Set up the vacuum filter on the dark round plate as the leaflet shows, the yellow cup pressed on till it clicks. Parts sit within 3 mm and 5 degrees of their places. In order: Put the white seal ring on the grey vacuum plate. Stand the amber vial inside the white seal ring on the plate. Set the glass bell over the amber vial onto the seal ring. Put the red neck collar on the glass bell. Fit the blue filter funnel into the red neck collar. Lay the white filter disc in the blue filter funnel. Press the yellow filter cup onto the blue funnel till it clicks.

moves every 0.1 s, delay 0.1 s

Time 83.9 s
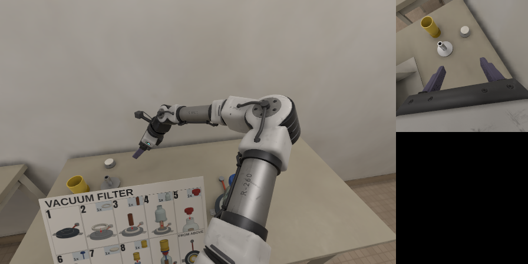C538 R434628381437578506510500600082e538551320

R447517516500507497500e443499520
R446518514500509498500e444502516
R446520511500512499500e447506513
R448523509500514499500e451511510
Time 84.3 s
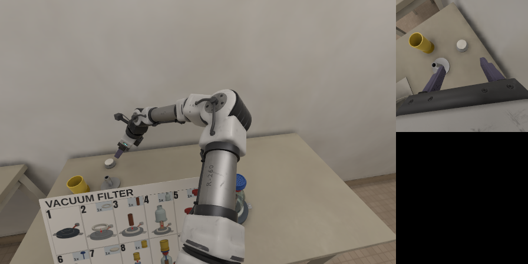C538 R413635387441580511519501598082e516552329

R456524507501513500500e455509507
R466525505501510500500e463512505
R479521504500506500500e477514504
R489515503500503500500e489513503
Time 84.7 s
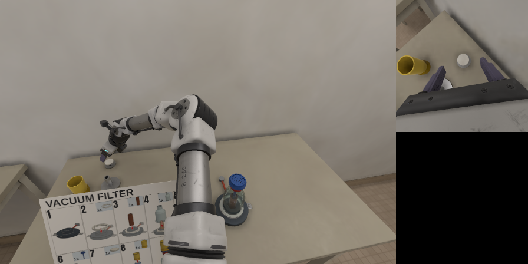C538 R396645390443580520534500594082e498557332

R496508502
R498503500
hold
hold
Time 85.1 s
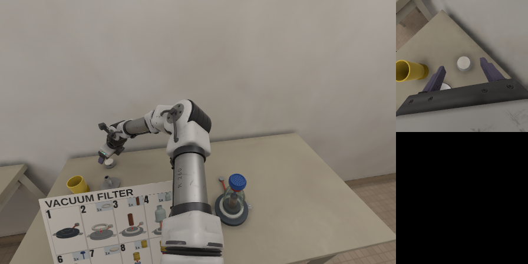C538 R394648390444580521535500594082e494560333

R497508502500500500481
R493516503
R489524504
R489525504
R491521503
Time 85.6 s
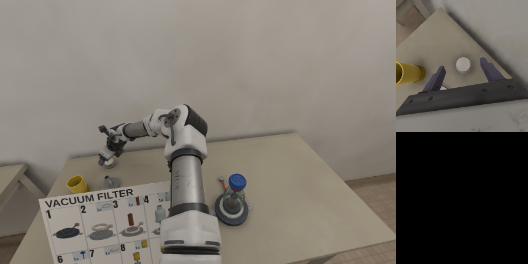C538 R391653391444580521535500594082e491565334

R494513502
R497506501500501501500
R499503501
hold
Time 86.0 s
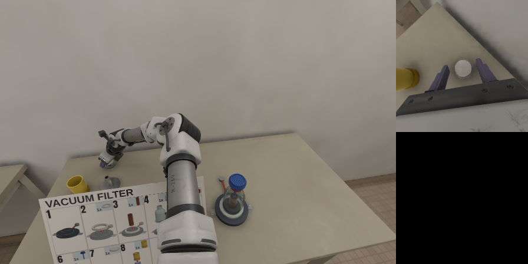C538 R389659392443580521536500593063e488571334

hold
hold
R500500500500500500474
hold
R500500500
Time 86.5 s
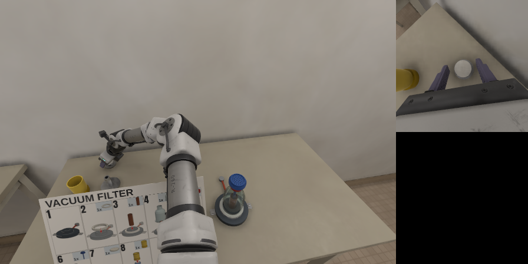C538 R389659392443579521536501593061e488571335

hold
hold
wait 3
R502491500500499500500
R506482499500498500500
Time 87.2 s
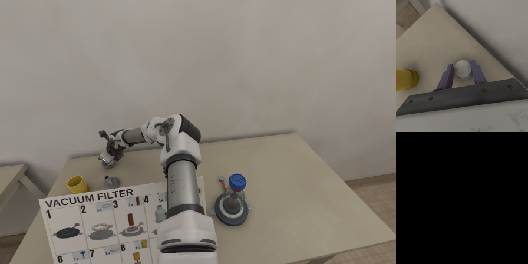C538 R389659392443580521536501593039e488571334

R518474497501496500500
R530472494500493500500
R543472492500491500500
R549474490500490500500
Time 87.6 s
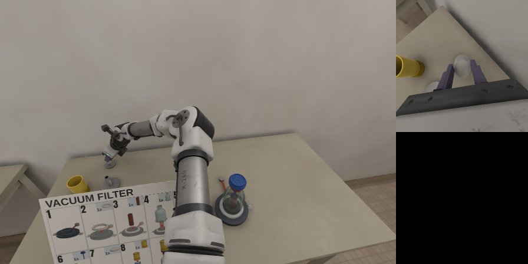C538 R397649391442579518530500595039e497566334

R553476487500490500500
R553477486499491500500
R553479484499494500500
R553480482500496500500
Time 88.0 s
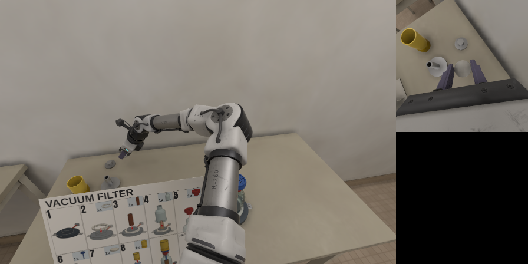C538 R418640386440580511518500598039e519561331

R554481480500497500500
R554482479e547484473
R553483480
R553483479
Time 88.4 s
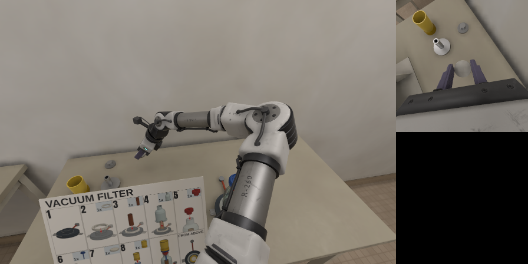C538 R439633378440580509515500599039e538555321

R553484478
R553484478
R553485478499501500500e542502459
R553485478500502500500e541504456
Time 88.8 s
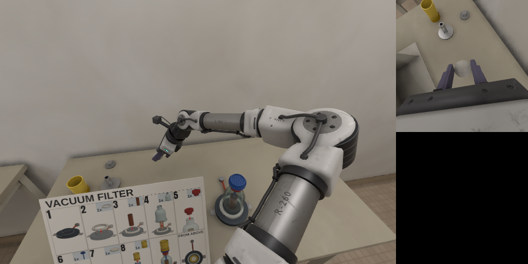C538 R460626369440580509515500599039e556551307

R553485478500502500500
R553484478500502500500
R553484477499503500500
R552483477499504500500e526503448
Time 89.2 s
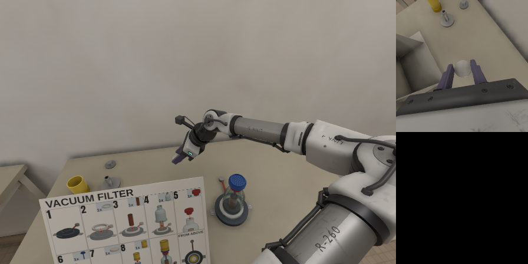C538 R481620360441580511518499598039e571551289

R551483476499505500500e525510447
R551484476500505500500
R552486475500506500500
R552488474500506500500
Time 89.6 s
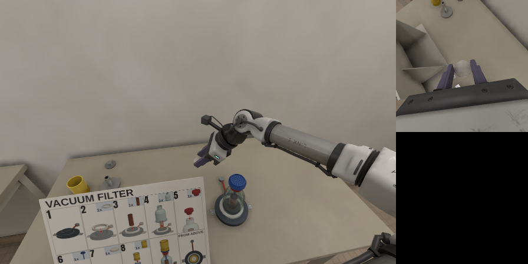C538 R502613351442580515525500597039e581553267

R551491473499507500500
R550494473499507500500
R544500476499507500500
R537505480500506500500
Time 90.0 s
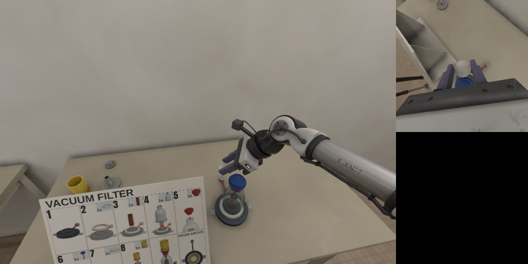C538 R522610340443580521534500594039e584555245

R523510488e499504478
R511511494
R503509499
R501505500500501500500
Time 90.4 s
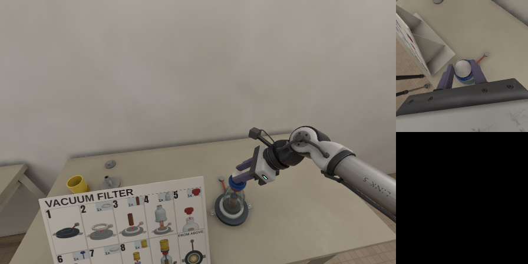C538 R530613336444580523538500592039e584556235

hold
hold
hold
R500501500
R500503500
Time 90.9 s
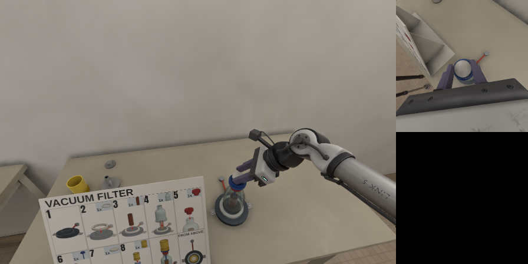C538 R531614336444580524539500592039e584557234

R500505500
R500506500
R500506500
R500504500
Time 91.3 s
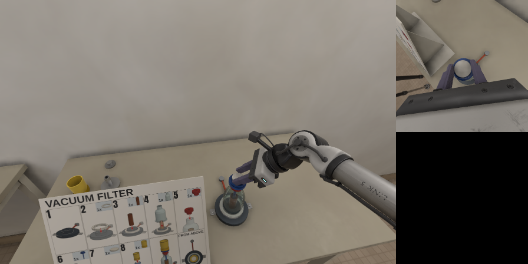C538 R531616336444580523539500592039e584558234

R500503500
R500500500
hold
hold
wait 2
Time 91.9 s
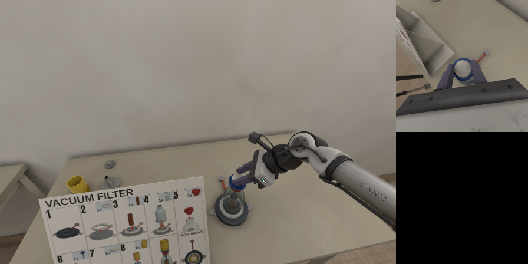C538 R531616336444580523539500592039e584558234

hold
R500500500500500500524
hold
hold
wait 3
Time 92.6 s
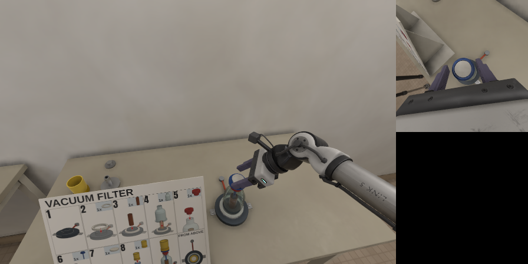C538 R531616336444580523539500592063e584558234

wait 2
R490498504500500500519
R479497510500499500500
R466496518500498500500
R458497525500497499500
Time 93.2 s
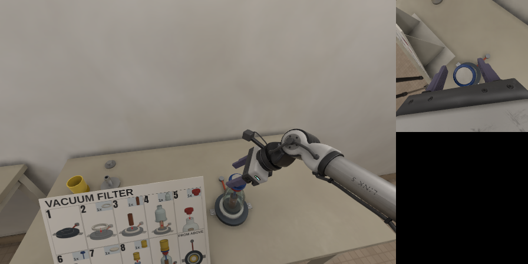C538 R525616338444580523538500592079e584557237

R452499530500495499500
R449502531500493500500
R448505528500493500500e489495559
R447507524500493499500e485494557
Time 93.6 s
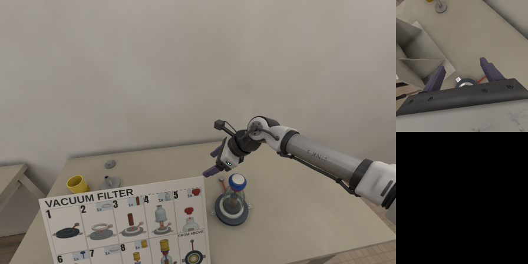C538 R506616349443580518531500595082e583554257

R445509518500493499500e482494553
R443510513500493499500
R442510508500493499500
R441510505500493499500
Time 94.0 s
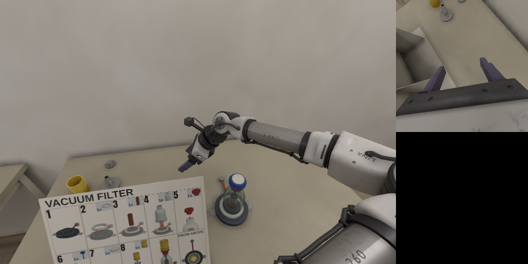C538 R484619356443581512521500598082e576552279

R441510503500494500500
R441510502500494500500
R441510500500494499500
R441509500500494499500e466507541
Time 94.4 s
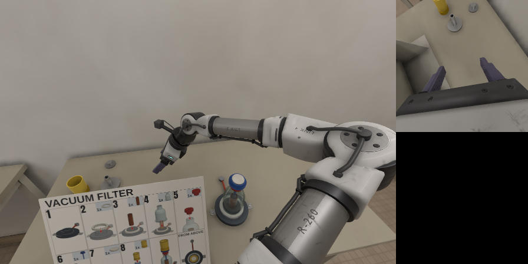C538 R460623357443582507512501599082e565551298

R441509500500494500500e463511540
R441509500500494500500e461510537
R441510499501495500500
R441510498501495500500
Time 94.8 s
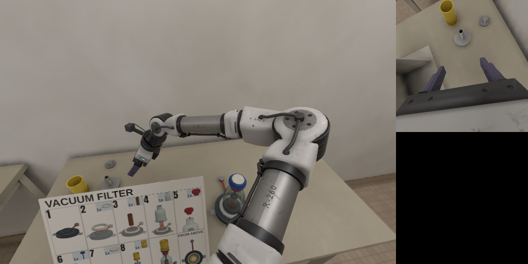C538 R437627357443582502504501600082e549554314

R441510497500496500500
R442511497500496500500
R442511497500498501500
R442512497500499501500
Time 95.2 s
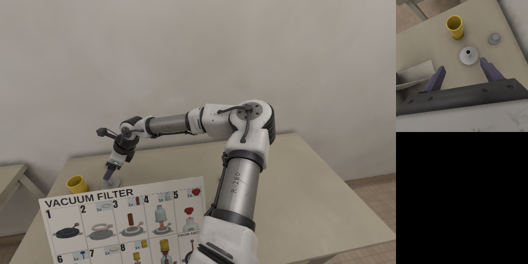C538 R413631356443582498498501600082e530557326

R442513496
R444516495500500501500
R451519495
R461520496
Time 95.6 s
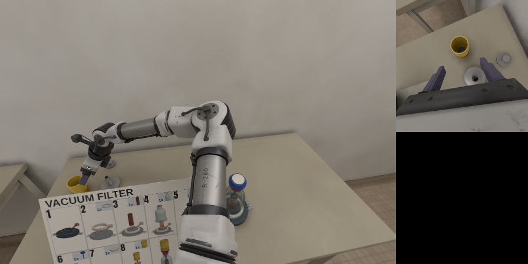C538 R390637354442581498497501600082e510561332

R475517498
R487513500
R495508500
R498504500
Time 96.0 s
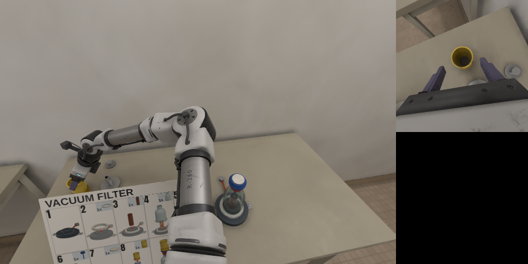C538 R381644354442581498497501600082e498565334

hold
hold
hold
Re497490498
Re492480496
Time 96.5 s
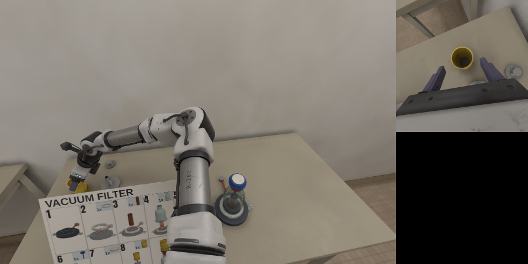C538 R381644354442581498498501600082e497566334

Re488474494
Re487474493
R500500500e487477493
Re488482494
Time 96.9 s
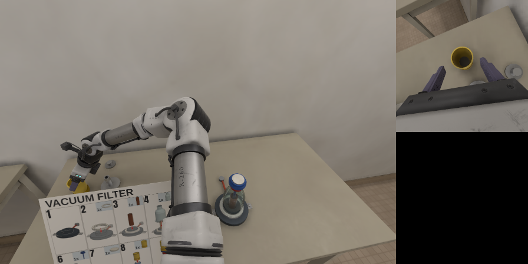C538 R381644354442581498498501600082e493557332

hold
hold
hold
R497506500
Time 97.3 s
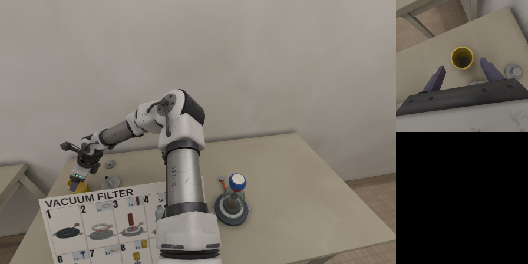C538 R381644354442581498498501600082e490553331

R493514500
R488524500501500501500
R486529500
R486529500
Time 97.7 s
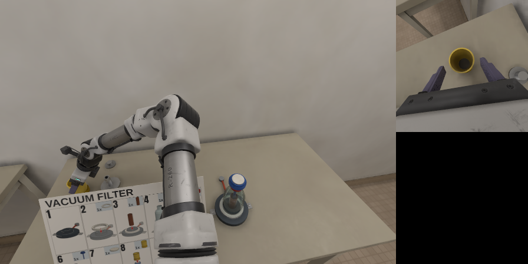C538 R377651354441581499498500600082e487556332

R488524500
R492517500
R495511501
R497505500
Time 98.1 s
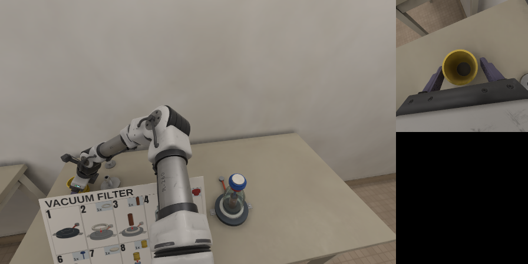C538 R373659354441581499498500600082e482564332

R498502500
hold
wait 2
R501500500500500500460
hold
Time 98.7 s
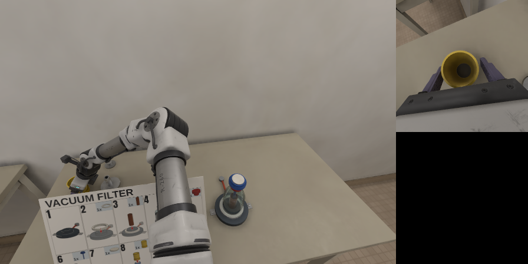C538 R372660354441581499498500600082e480565332

hold
hold
hold
hold
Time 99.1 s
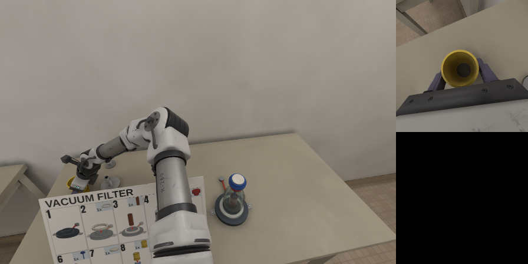C538 R373660354441581499498500600059e481565333

hold
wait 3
R501492500
R503481501
R511469501500498500500
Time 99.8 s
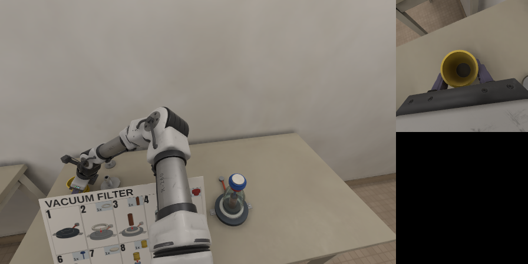C538 R373660354441581499498500600055e481565332

R522463501500495500500
R535462502500493500500e541481499
R543463502499493500500
R549467502499493500500
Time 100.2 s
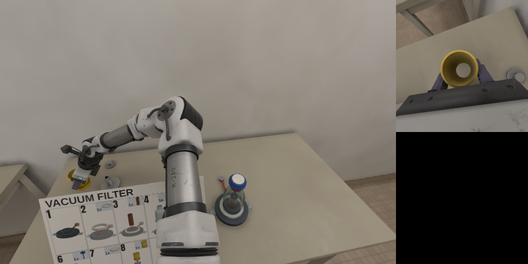C538 R381646354441581496493499600055e491557332

R552471502499493500500
R554475501499494500500
R555478500500495500500
R557480499500497500500
